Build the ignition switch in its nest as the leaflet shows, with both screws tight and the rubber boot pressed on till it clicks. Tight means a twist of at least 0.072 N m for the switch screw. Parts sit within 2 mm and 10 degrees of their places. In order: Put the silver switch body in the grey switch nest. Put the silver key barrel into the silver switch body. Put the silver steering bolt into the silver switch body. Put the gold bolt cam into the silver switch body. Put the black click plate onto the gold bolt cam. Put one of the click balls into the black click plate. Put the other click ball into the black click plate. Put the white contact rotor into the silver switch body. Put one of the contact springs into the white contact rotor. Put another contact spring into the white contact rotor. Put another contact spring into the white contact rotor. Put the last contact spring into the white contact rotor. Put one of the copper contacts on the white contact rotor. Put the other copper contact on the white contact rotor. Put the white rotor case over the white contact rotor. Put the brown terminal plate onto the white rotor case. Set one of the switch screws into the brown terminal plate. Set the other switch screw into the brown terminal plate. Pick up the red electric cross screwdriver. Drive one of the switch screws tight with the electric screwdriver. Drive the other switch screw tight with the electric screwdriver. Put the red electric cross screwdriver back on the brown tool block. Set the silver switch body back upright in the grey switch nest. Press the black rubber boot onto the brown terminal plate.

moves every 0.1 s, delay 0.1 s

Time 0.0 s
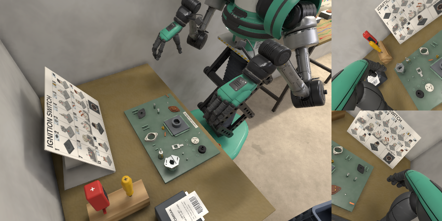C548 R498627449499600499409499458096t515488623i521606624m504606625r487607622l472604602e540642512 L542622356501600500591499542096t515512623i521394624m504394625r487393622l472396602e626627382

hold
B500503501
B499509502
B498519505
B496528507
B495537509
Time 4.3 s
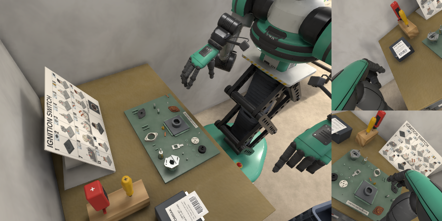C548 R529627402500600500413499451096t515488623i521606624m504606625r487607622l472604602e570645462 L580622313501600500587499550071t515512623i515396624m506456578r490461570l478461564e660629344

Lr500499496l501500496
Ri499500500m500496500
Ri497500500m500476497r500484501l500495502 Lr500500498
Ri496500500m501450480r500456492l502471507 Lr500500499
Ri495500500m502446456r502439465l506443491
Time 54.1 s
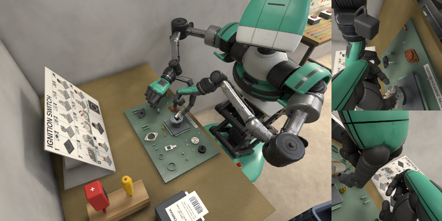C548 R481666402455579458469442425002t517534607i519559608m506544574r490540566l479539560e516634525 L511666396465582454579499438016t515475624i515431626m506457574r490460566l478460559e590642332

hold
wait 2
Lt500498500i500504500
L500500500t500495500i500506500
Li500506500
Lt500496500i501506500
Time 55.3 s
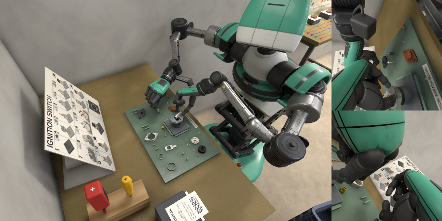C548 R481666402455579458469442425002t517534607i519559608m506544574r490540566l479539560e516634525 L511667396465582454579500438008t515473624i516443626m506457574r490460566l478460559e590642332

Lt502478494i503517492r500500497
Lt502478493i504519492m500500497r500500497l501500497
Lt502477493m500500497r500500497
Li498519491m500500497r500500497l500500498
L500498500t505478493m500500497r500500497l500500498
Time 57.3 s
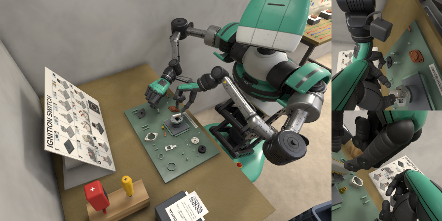C548 R481666402455579458469442425002t517534607i519559608m506544574r490540566l479539560e515634525 L511660396464582455578499437013t515473624i515433626m506457574r490460566l478461560e590639332

Lt500501500
hold
hold
L499496499500502501500
L499493497499505501500
L499494496499509501500
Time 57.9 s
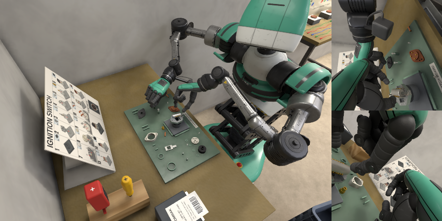C548 R481666402455579458469442425002t517534607i519559608m506544574r490540566l479539560e516634525 L511660396463582455577500436015t515474625i516432625m506457574r490460566l478461560e590639332

L500498497499512500500
L500501497499515501500
L499502495499517502500
L499503494499519502500
L498503494499519501500
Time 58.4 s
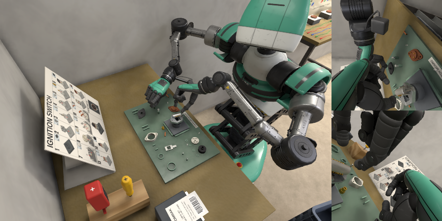C548 R481666402455579458469442425002t517534607i519559608m506544574r490540566l479539560e516634525 L510659394451580464559499419015t515474625i516432625m506457574r490460566l478461560e598641327

L498502495500517501500
L498502496500514501500
L499504497500510501500
L499506498500507501500
hold
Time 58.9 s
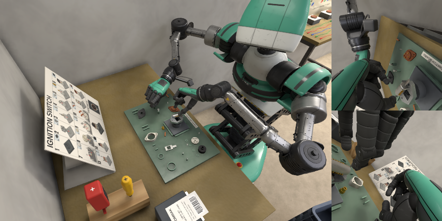C548 R481666402455579458469442425002t517534607i519559608m506544574r490540566l479539560e516634525 L509660392442578477537499407015t515474625i516432625m506457574r490460566l478461560e603643325

L500502499
hold
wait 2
L500503500
L500506500
L501508500
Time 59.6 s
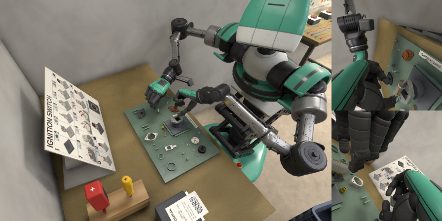C548 R481666402455579458469442425002t517534607i519559608m506544574r490540566l479539560e516634525 L509662392442578478535500406015t515474625i516432625m506457574r490460566l478461560e603644325

L501508500499501500500e502499499
L500507500
L500506500500500500500
L500506500
L501506500
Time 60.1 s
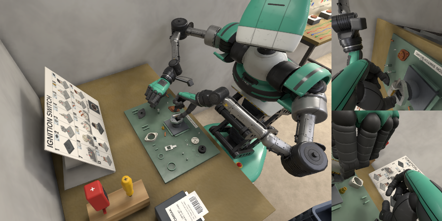C548 R481666402455579458469442425002t517534607i519559608m506544574r490540566l479539560e516634525 L509666392442578478535499406015t515474625i516432625m506457574r490460566l478461560e604644325

hold
hold
hold
Lt500494500i500504500
hold
Lt500494500i500505500
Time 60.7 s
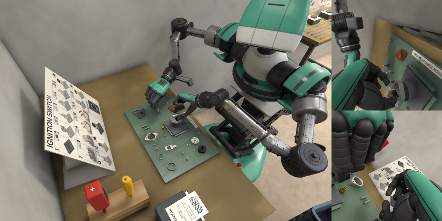C548 R481666402455579458469442425002t517534607i519559608m506544574r490540566l479539560e516634525 L509667392442578478535499406012t515472625i516433625m506457574r490460566l478461560e604645325

Lt500495500i500505500
Lt500495500i500505500
L500500500t500497500i500501500
Lt501493497i501508497m500500499r500500499l501500499
Lt501485494i502516494m500500497r500500497l501500497
Lt502479492i503521492
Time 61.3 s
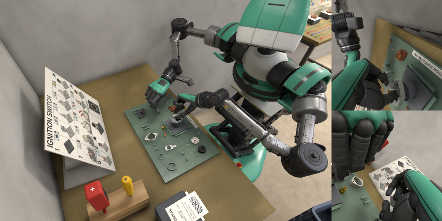C548 R481666402455579458469442425002t517534607i519559608m506544574r490540566l479539560e516634525 L509667392442578478535499406004t515466625i516438626m506457574r490460566l478461559e604645325

Lm500500497r500500497l501500497
Lm500500497r500500497
Lm500500497r500500497l500500498
L500498500m500500497r500500497l500500498
L500496500
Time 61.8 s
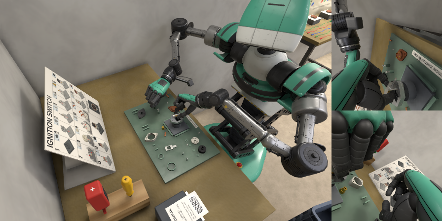C548 R481666402455579458469442425002t517534607i519559608m506544574r490540566l479539560e516634525 L509667392442578478535499406003t515466624i515439625m507456568r490460560l479461554e604645325

L500493500m500500497r500499497l500499498
L500492501
L500493501m500500497l500499498
L501496500m500500497r499499499
L501498500
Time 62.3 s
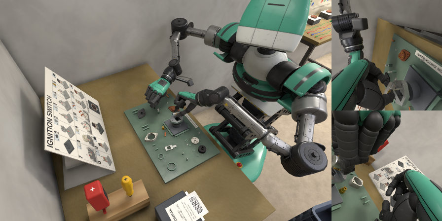C548 R481666402455579458469442425002t517534607i519559608m506544574r490540566l479539560e516634525 L509665392442578478535499406003t515466624i515439625m507456564r490459557l479459552e604644325

hold
L500499500m500499499r500499499l500499499
L500498500
L499491498
L498485496500500499500
L496485491502497496500
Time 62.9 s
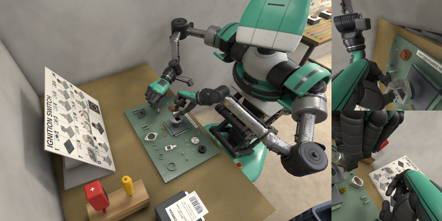C548 R481666402455579458469442425002t517534607i519559608m506544574r490540566l479539560e516634525 L508662391442578478535499406003t515466624i515439625m507455562r490458556l478458551e603643325

L494490487504493492500
L493495488506490488500
L494498491507488487500
L494501491508487486500
L493501487508487486500
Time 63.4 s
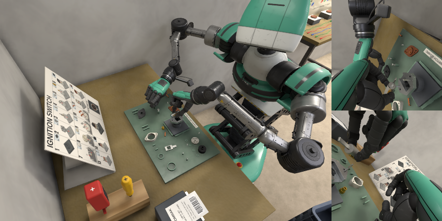C548 R481666402455579458469442425002t517534607i519559608m506544574r490540566l479539560e515634525 L506660386462590479550500413003t515466624i515439625m507455562r490458556l478458551e599640327

L492502484509488487500
L492502483509488488500
L492503483510487488500
L492502483511487488500
L492503483512487489500e496498503
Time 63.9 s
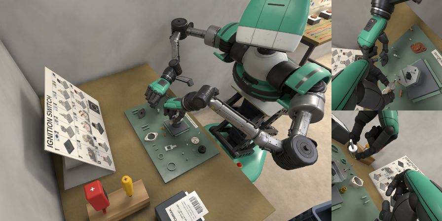C548 R481666402455579458469442425002t517534607i519559608m506544574r490540566l479539560e515634525 L503662378488599490568501426003t515466624i515439625m507455562r490458556l478458551e595639329

L492503483512487489500
L492503482512487490500
L493504482513488490500
L493504482513488491500
L493503483513487492500
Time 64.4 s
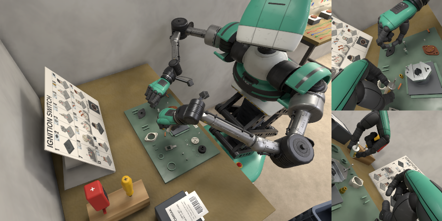C548 R481666402455579458469442425002t517534607i519559608m506544574r490540566l479539560e516634525 L500663371505599510581502441003t515466624i515439625m507455562r490458556l478458551e594640330

L493503483514487493500
L493504482514488493500
L494504482515488493500
L494504482515488494500
L494504482515487495500
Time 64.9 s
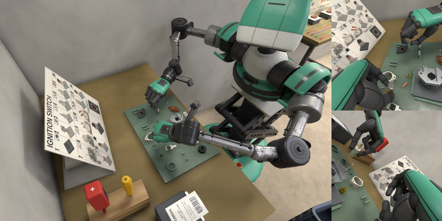C548 R481666402455579458469442425002t517534607i519559608m506544574r490540566l479539560e516634525 L497666362513591539593503463003t515466624i515439625m507455562r490458556l478458551e593644331

L494504482515487496500
L495505482516487496500
L495505482516487497500
L495505482516488498500
L495505483516488499500
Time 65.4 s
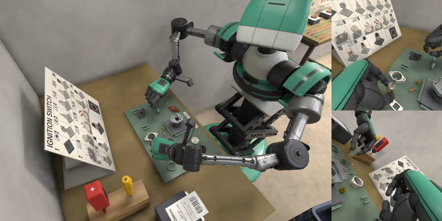C548 R481666402455579458469442425002t517534607i519559608m506544574r490540566l479539560e516634525 L493668354506576565599504486003t515466624i515439625m507455562r490458556l478458551e595649331

L497505486516488499500
L499506490516488499500e512512496
L499512492510492500500
L498521492
L498521496
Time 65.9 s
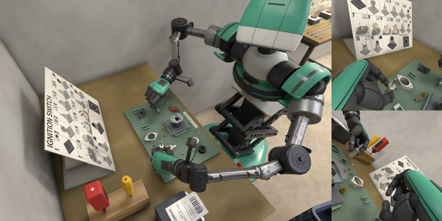C548 R481666402455579458469442425002t517534607i519559608m506544574r490540566l479539560e516634525 L492673349496561579600504502003t515466624i515439625m507455562r490458556l478458551e599654330

L499516499
L500508500500500500500
hold
hold
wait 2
L501500500500498498500
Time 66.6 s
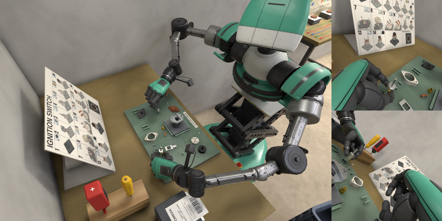C548 R481666402455579458469442425002t517534607i519559608m506544574r490540566l479539560e516634525 L491677348496561579600504502003t515466624i515439625m507455562r490458556l478458551e598656331

L501501500500497497500
L501502500500496497500
L501502500500496497500
L501502500
L501502500501499499500
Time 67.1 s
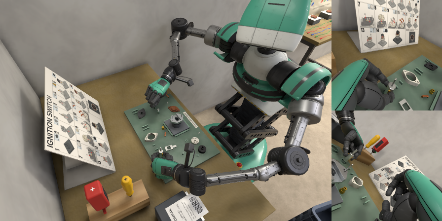C548 R481666402455579458469442425002t517534607i519559608m506544574r490540566l479539560e516634525 L492678348495561579600499507003t515466624i515439625m507455562r490458556l478458551e600656330

L500503500
L500503501
L500503501
L501503500
hold
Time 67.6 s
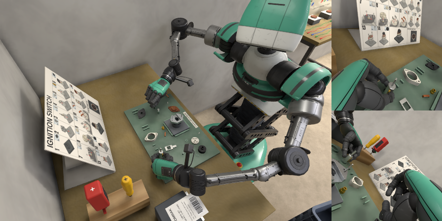C548 R481666402455579458469442425002t517534607i519559608m506544574r490540566l479539560e516634525 L492680348495561579600499508003t515466624i515439625m507455562r490458556l478458551e600657331

hold
Lt502485495i503515495r500499500
Lt501495499i501505499
Lt500501500i500499500r500501500
Lt500501500r500501500
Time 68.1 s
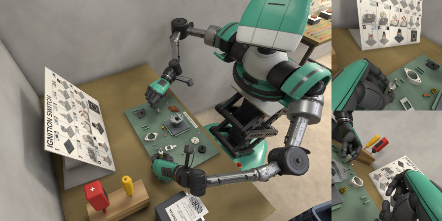C548 R481666402455579458469442425002t517534607i519559608m506544574r490540566l479539560e516634525 L492680348495561579600499508006t515467624i516437625m507455562r490458556l478458551e600657331

L500500501t500502500i500499500
Lt500502500i500498500
Lt500506500i500495500m500500502r500500501l500501501
Lr500502503l500501503
Lt500504500i499498500m500502507r500501506
Lm500502508r500501504l501501506
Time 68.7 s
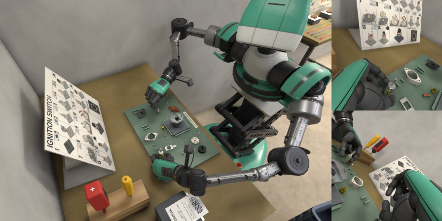C548 R481666402455579458469442425002t517534607i519559608m506544574r490540566l479539560e516634525 L492681349495561579600499508014t515473624i515432625m507456566r490460559l478459553e600657331

Lm500502505r500500503l500500504
Lm500501503r500500502l500500503
Lm499500502r500500502l500500502
Lm499498503r500500502
Lm500499501r500500502
Lm500499501r500500502
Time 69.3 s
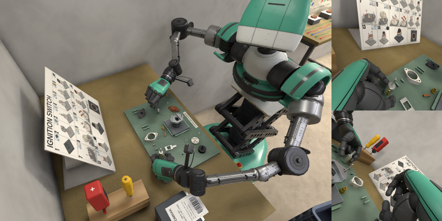C548 R481666402455579458469442425002t517534607i519559608m506544574r490540566l479539560e516634525 L492680349495561579600499508014t515474624i515432625m506457573r490460564l478460558e600657331

L500497500m500499501r500500502l501501501
L500492500
L500486500m500500501
L501480500
L501479500
